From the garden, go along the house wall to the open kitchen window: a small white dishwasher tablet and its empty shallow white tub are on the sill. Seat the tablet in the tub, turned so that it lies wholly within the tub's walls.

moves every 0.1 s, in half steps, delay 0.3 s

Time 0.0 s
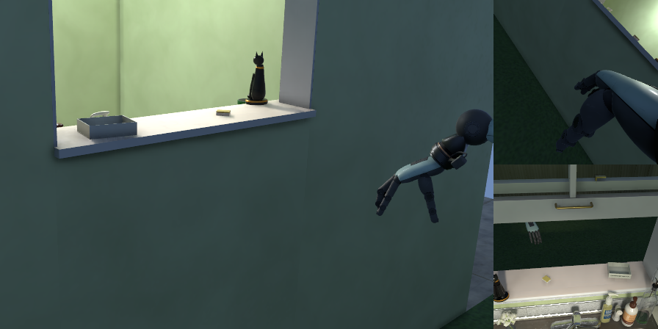C516 R594616578500600500407500535096t515488623i526605624m505606625r484606622l460602603e676560613

hold
B501502500
B505508500
B510517500
B516526500
B520533500
B524539500
B527545500
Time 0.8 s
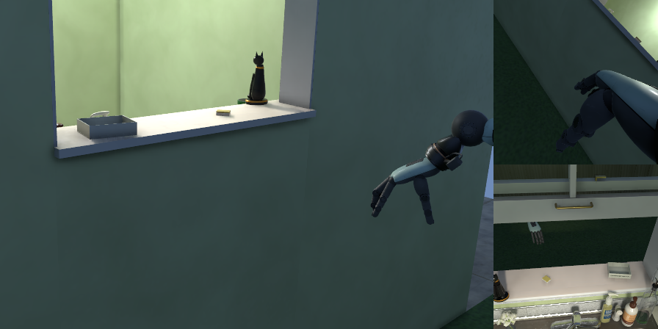C516 R590616574500600500407500535096t515488623i526605624m505606625r484606622l460602603e673560610

B530550500
B533553500
B534556500
B535557500
B535557501
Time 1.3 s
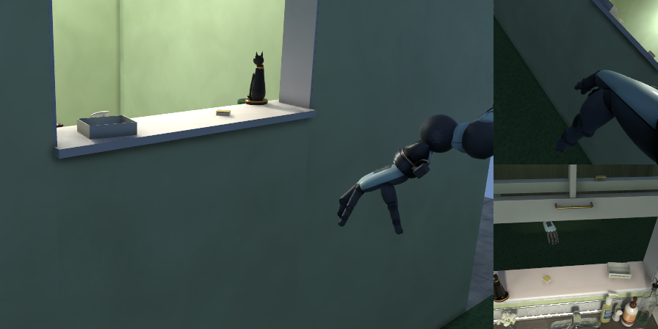C516 R567616557500600500407500535096t515488623i526605624m505606625r484606622l460602603e652560594

B534556501
B532553500
B530549500
B527544500
B524539500
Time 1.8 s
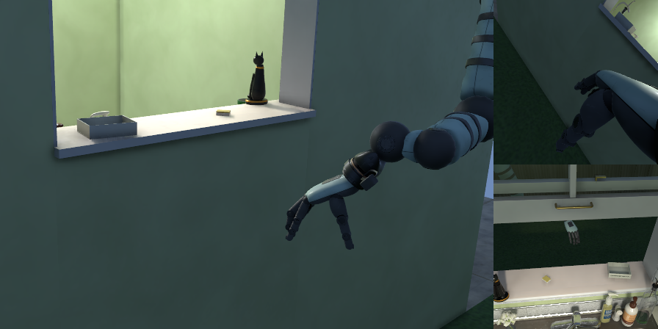C516 R538616534500600500406500535096t515488623i526605624m505606625r484606622l460602603e623560571

B520533500
B515525500
B511517500
B506509500
hold
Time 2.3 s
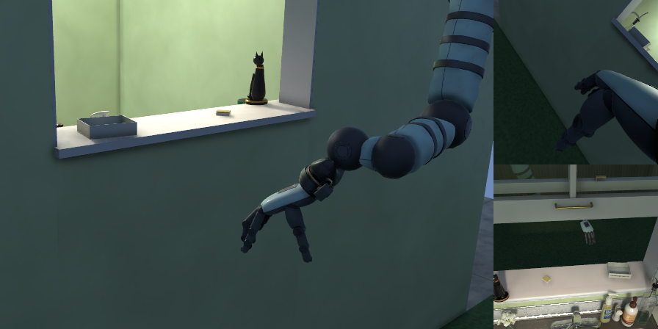C516 R517616518500600500406500535096t515488623i526605624m505606625r484606622l460602603e601560554

hold
hold
hold
hold
Rm500499500
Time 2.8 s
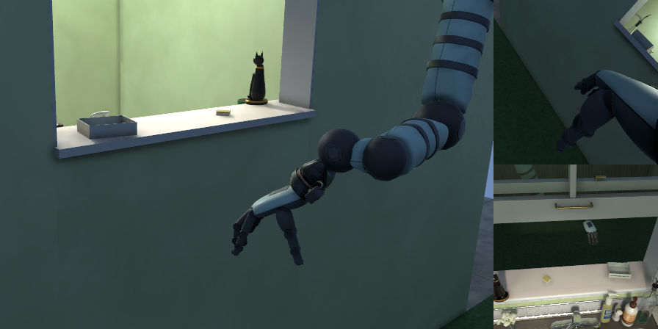C516 R514616516500600500406500535096t515488623i526605624m505606625r484606622l460602603e596560551

Rm500485500r501492501l500499501
Rm500453485r503462496l504480506
Rm500445465r505438470l511449497
Ri500499500m500459453r504447450l512439470
Rm500483465r501473454l507460452
Rm500495483r500495474l502486463
Ri500501500r500500491
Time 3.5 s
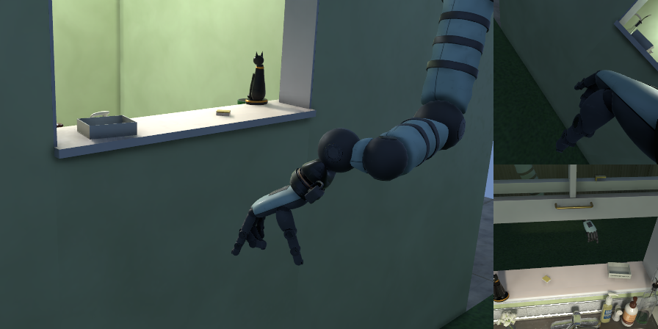C516 R514616516500600500406500535076t515488623i526605624m505553601r488552605l468563607e596560551

Rr500501496l500500495
R497496511496500501500t500503501i499492501m500500499l500501497
R493490529491498504500t500507501i499488501
R487484553487496507500t500510501i499488500r500500499
R483476570486494510500t500510501i499491500
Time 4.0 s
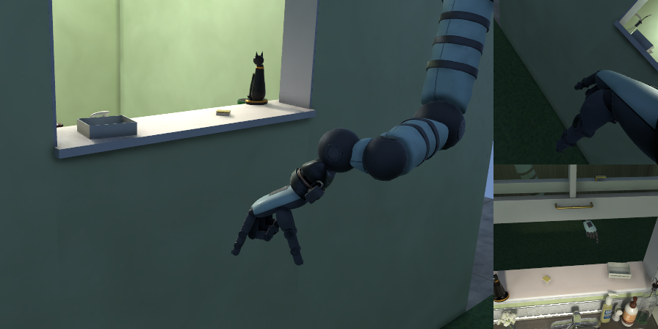C516 R514616516500600500406500535071t515488623i526605625m505543575r489540567l473537561e596560551

R480470582486496510500t500510500i499491500
R478464592486498510500t500510500
R475458597488500511500t500511500i500495500
R478458599490502511500t500504500i500495500
R479456594492502510500t500504500
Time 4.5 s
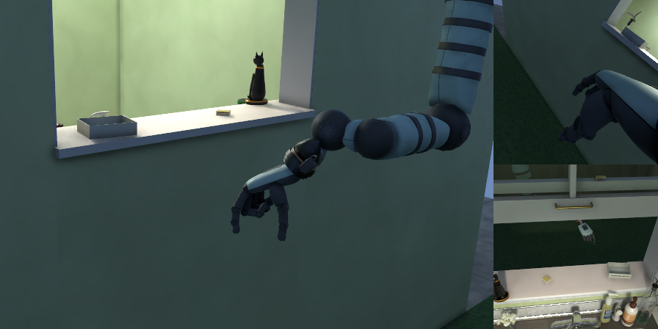C516 R509609533493599487405497532048t515502625i524586626m505544574r489540566l473537560e604564566

R479456596496504509500i500497500
R479454594498504509500
R481454594501504510500t500502500
R483454595504504509500t500506499i499492499m500500499l500500499
R483452593506504507500t500499500i500499500m500499500l500501500
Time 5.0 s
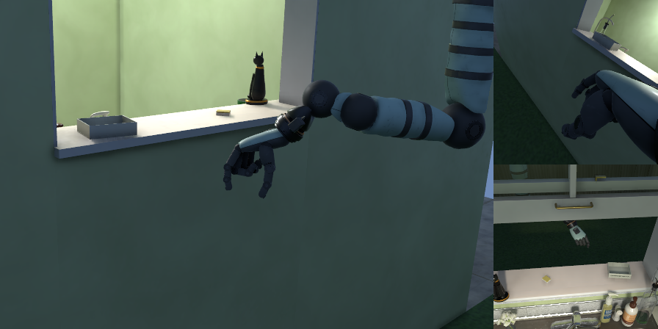C516 R503597560484597481407491535036t515511625i524580626m505544574r489540566l473537560e616565575

R481452594508504506500t500501500i500499500m500500501l500501500
R483454595512502505500t500499500i501504500m500500501l500500501
R485454595514500505500
R485454595516500504500i500502500
R485456595516498500500
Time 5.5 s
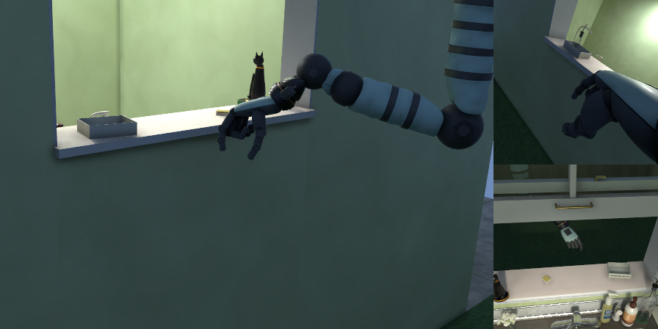C516 R498584586477596487409483537033t515513624i523578625m505543575r489540566l473538559e615565574

R485460595520496497500
R486462599522496496500
R489468596521496493500
R487470600522494488500
R487476602521492484500
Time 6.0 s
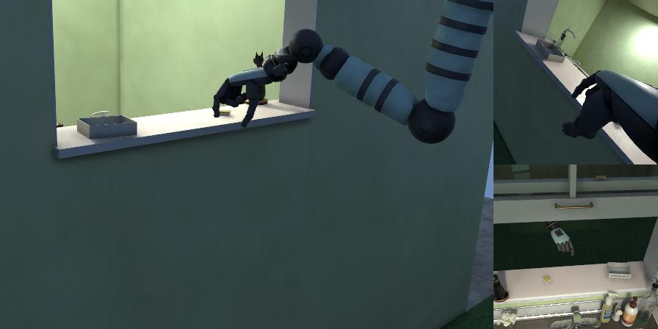C516 R494572614476597502408477532033t515513624i523580625m505543575r489540566l473538560e602564580

R487482602518490481500
R489490604514488476500
R492498597508492475500
R493504584499500482500
R495510561495504487500
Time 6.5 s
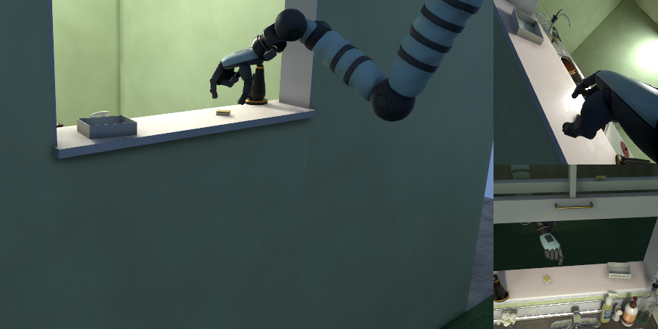C516 R491565643489597519404484522033t515513624i523580625m505543575r489540566l473538560e584556599

R497508544494504491500
R498504525495504495500
R499502511
hold
hold
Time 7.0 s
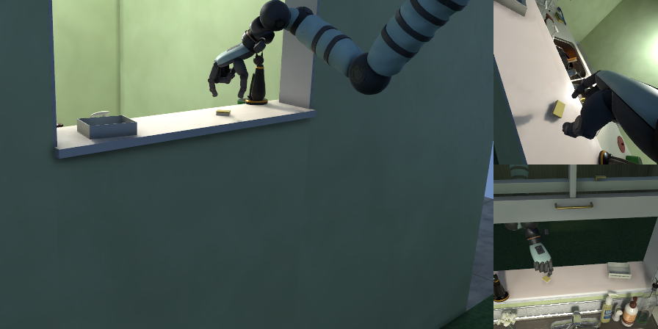C516 R490567661503598517402499522033t515513624i523580625m505543575r489540566l473538560e573545617

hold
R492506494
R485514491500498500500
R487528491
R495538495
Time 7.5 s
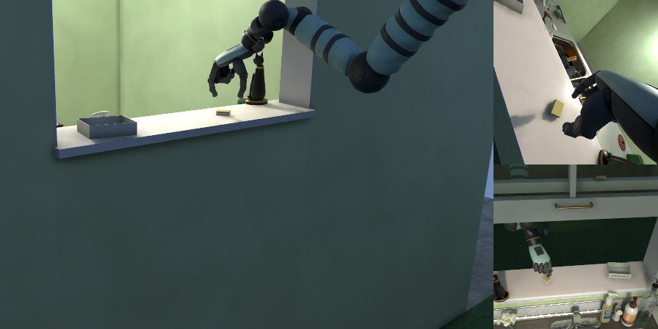C516 R490567662503598517403499523033t515513624i523580625m505543575r489540566l473538560e573544617

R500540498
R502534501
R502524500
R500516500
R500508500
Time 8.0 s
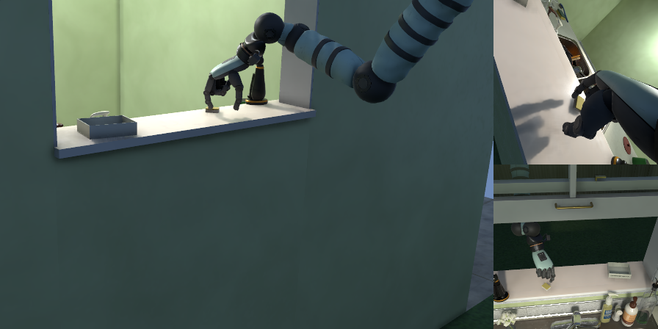C516 R488576661503599517402499522033t515513624i523580625m505543575r489540566l473538560e575548611

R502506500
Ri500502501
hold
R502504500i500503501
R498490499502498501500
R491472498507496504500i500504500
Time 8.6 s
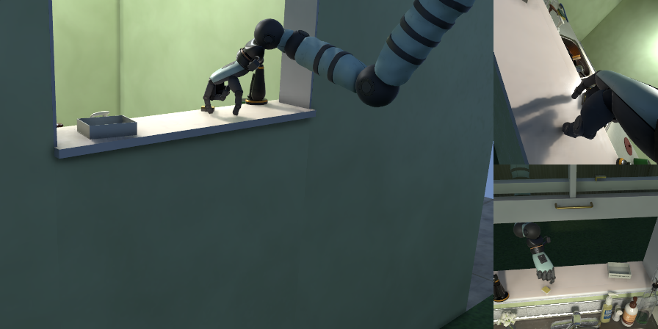C516 R487578661502598517402498522033t515513624i523578625m505543575r489540566l473538560e577550608

R482452503510496508500i500501500
R476442512509498510500i500499499
R472446534506500507500i500499500
R473460554i500499500
R482488558495502495500
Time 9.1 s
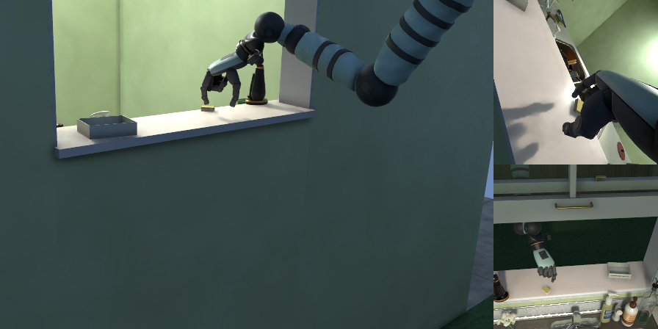C516 R484571661497597523402493519034t515513624i524581626m505543575r489540566l473538560e576550608

R496518550489504490500
R503526534491504490500
R505520519494504491500
R502510508
hold
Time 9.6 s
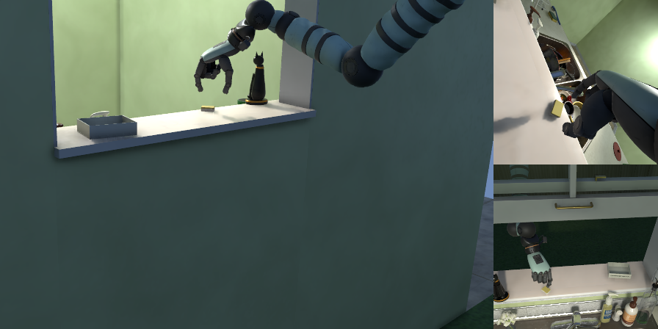C516 R480567674500598519402496521034t515513624i523580626m505543575r489540566l473538560e569541619

hold
R487508489500498500500
R477516481500496500500
R481532484500496500500
R492544494500496500500
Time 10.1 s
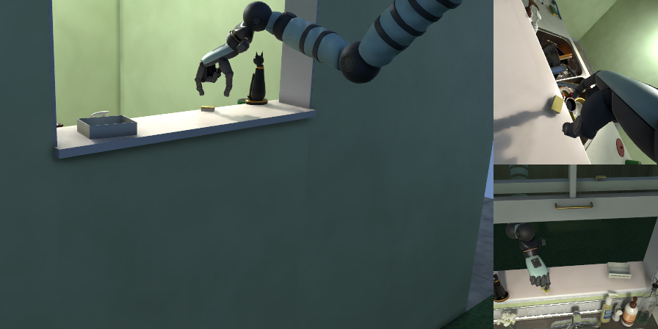C516 R480569676503598517403499522034t515513624i523580626m505543575r489540566l473538560e568539621

R498540499
R498526500
R500514500
hold
hold
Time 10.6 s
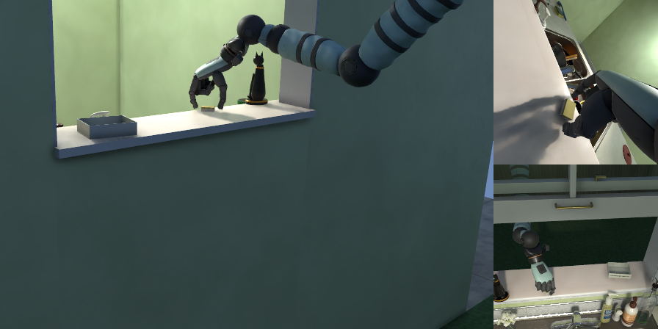C516 R477578673503599517402500519034t515513624i523580626m505543575r489540566l473538560e567540617

R504504499t500503500i500497500
R504502499t500505500i500495500
hold
Rt500504500i500495500
Rt500503500i500495500
Rt500503500i500495500
R502502500t500503500i500495500
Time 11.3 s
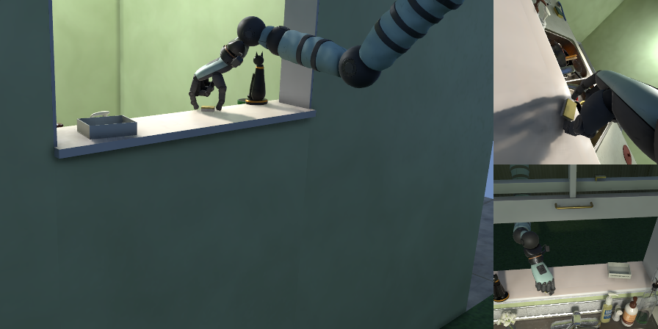C516 R476578673502598517402499519027t515517624i523576626m505543575r489540566l473538560e568541617

Rt500503500i500495500
Rt500504500i500495500
Ri499494500
Rt499500500i500497499l500500499
Rt500504499i499493498m500500498r500500499
R501500498t501509498i499490497m500500497r500500497l500500497
R495486489500498500500t501512498i499489497m500500497
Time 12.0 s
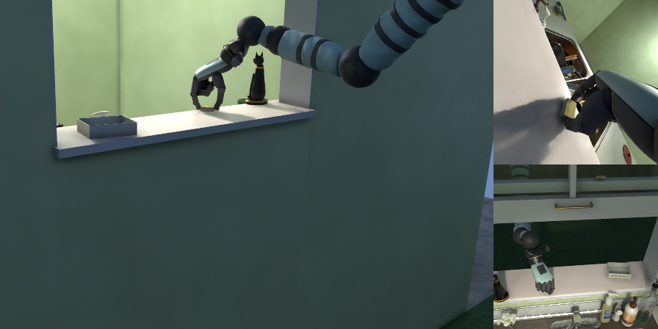C516 R476578673502598517402499519020t515522624i523570626m505543575r489540566l473538560e567541617

R486470477m500500497r500500497l500500497
R471464460500496500500t501509498i499491498m500500497r500500497l500500498
R460468440t502505499i499494499m500500497l500500498
R451472428500496500500t502504499i499495499m500500497r500500497l500500498
R444478419500494500500m500500497r500501498l500501498
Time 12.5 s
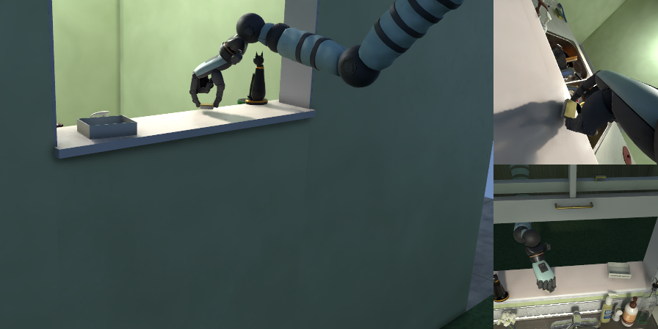C516 R475575671502598517402499519018t514523624i522568625m505543571r489540563l473538557e567541617

R443482414500494500500
R442484412500494500500r500501500
R443488414500494500500
R443492414500494500500
R442494412500494500500
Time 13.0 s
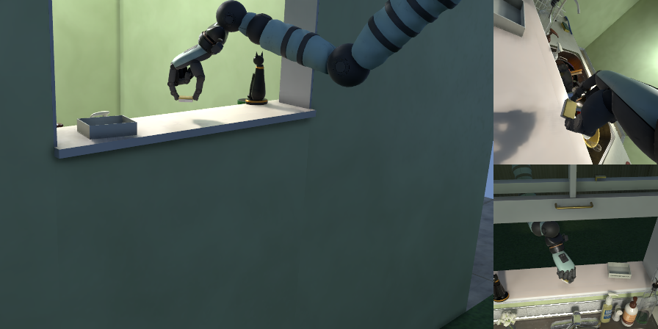C516 R462568650502598517401499514019t515522624i522569625m505544567r488541559l473538554e559539608

R443494414500494500500
R443496414500494502500
R443500414500494502500
R442500412500496500500
R443500414500496500500
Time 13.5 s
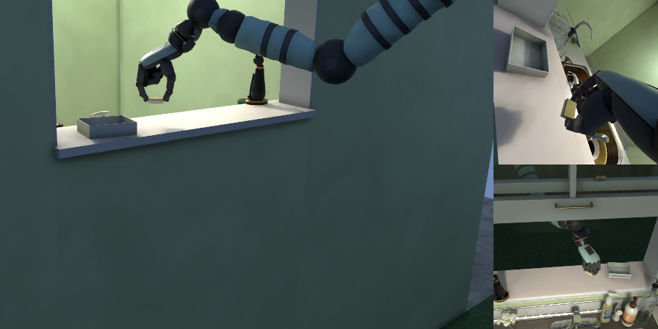C516 R445565626501599517400500508019t515522624i522569625m505544566r488541559l473539554e549536595

R452502426500496500500
R462502442500496500500
R470502456
R480502470
R490502486
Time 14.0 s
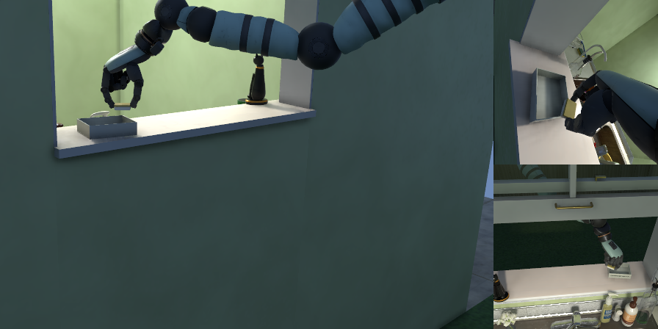C516 R430566603500599517400500504019t515522624i522569625m505544566r488541559l473539554e538526583

Rm500500501
R500498500
hold
R500502500
R500510502
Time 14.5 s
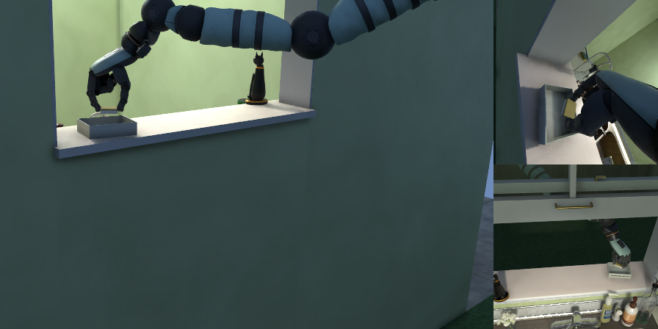C516 R426566596500599517400499502019t515522624i522569625m505544566r488541559l473539554e534522580

R500520502
R500530502
R500534502
R502534500
R500530500
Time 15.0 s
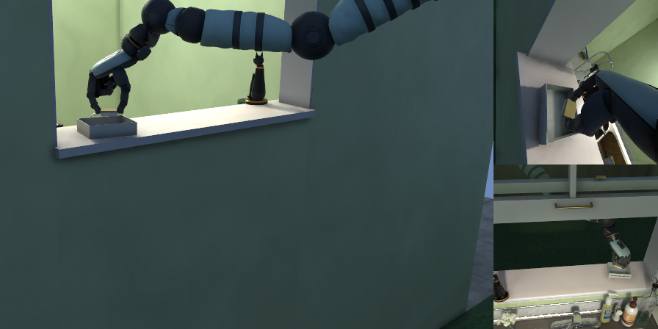C516 R426568596500599517400499502019t515522624i522569625m505544567r488541559l473539554e534522580

R500522500
R500512500
hold
R500502500
hold
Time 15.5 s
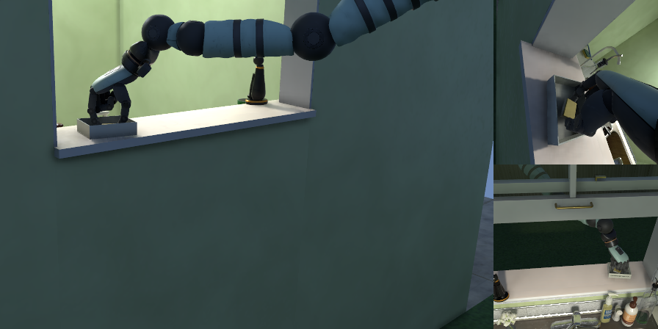C516 R426577596500599517400499502019t515522624i522569625m505544567r488541559l473539554e535522580

hold
Rt501503500i500498500
R500498500t500501500i500500501
Rt500499500i500501500
R500498500
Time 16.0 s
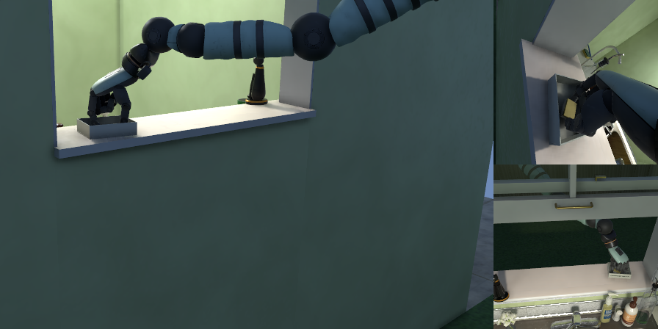C516 R426578596500599517400499502019t515522624i522569625m505544567r488541559l473539554e535523580

Rt500498500i500501499
R500496500
R500490500t500495500i500505500
R500482500i501506500m500500503r500499503l500499503
R500468500t500497500m500500505r500499505l500499504
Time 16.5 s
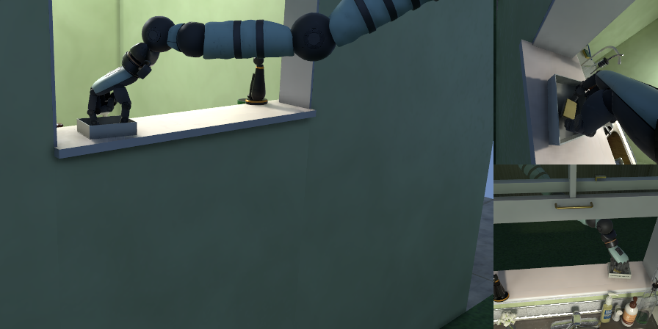C516 R426577596500599517400499502021t515520624i523570626m505544567r488541559l473539554e535523580

R501454498m500500505r500499505l500499504
R513446484m500500504l500500503
R527444470r500500502
R544456454
R553470443502500500500
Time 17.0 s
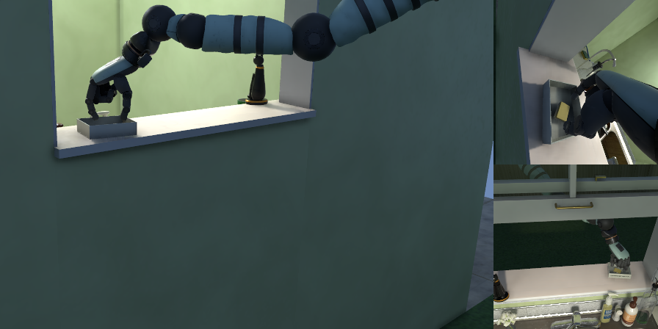C516 R426570596499599517400499502029t515516624i523576625m505543572r489540564l473538557e535523580

R555486442
R547492449
R538496461
R527498470
R515500486
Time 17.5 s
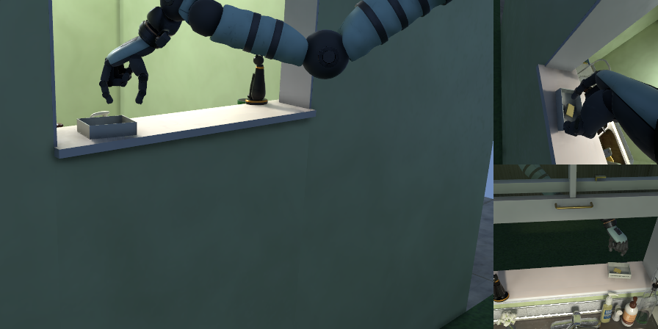C516 R438559583499599517400498502029t515516624i523577625m505543574r489540566l473538559e541531570

hold
R498500500
hold
hold
hold
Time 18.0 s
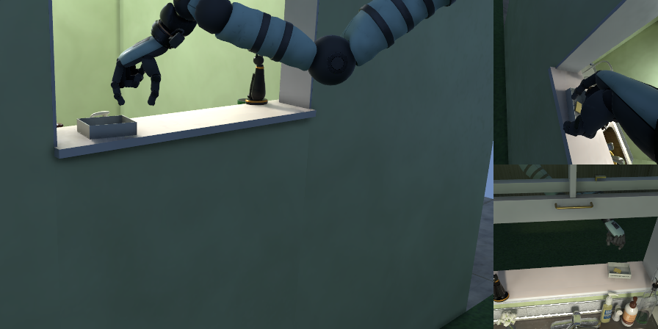C516 R444558577499598518400499502029t515516624i523577625m505543574r489540566l473538559e543532564

hold
hold
hold
hold
hold
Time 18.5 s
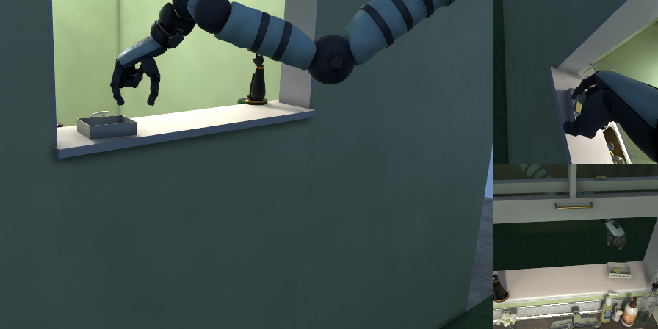C516 R444559577500598518400499502029t515516624i523577625m505543574r489540566l473538559e542532564

hold
hold
hold
hold
hold
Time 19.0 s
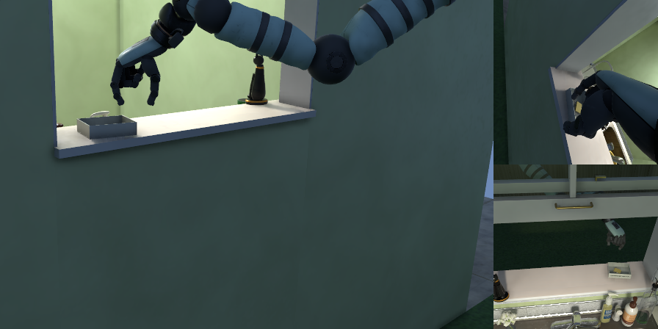C516 R444559577500598518400499502029t515516624i523577625m505543574r489540566l473538559e542532564

done
